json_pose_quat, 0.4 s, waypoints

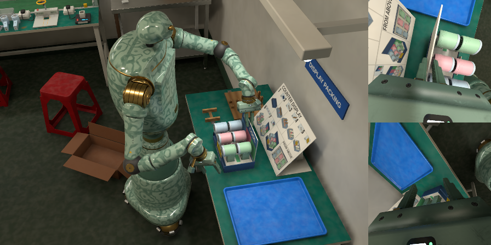R 388 -319 175, 42 7 -90, -91 10 -41, 67. L 533 -4 201, 17 -38 -91, -92 -38 -1, 14. Base. Camera 504 -1302 1489, -17 68 -71, 98 21 -2
{"right": {"position": [0.388, -0.319, 0.175], "rotation": [0.183, -0.659, 0.720, -0.119], "gripper": 0.067}, "left": {"position": [0.533, -0.004, 0.201], "rotation": [0.114, 0.811, -0.545, 0.180], "gripper": 0.014}, "base": [0.000, 0.000, 0.000]}

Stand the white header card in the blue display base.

{"left": {"position": [0.516, 0.007, 0.257]}}
